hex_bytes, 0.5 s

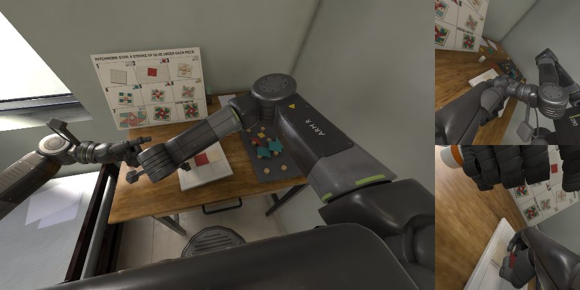R -107 471 285, 35 93 10, -28 0 96, 4, tips 18 33 104, 18 60 106, 6 44 72, -10 40 64, -21 39 58. L -208 364 209, 80 16 -58, -55 -20 -81, 0, tips 54 -100 78, 23 -47 56, 6 -37 55, -11 -35 50, -28 -39 63. Base. Head -10 52. Camera 1473, 0 79 61, 100 0 0

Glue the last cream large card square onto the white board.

53286164E846990A44AF77E37498297E78C782D800800800800800800800800800800805801800800800FFF800800800800800800800800800800800800800800800800800800800800
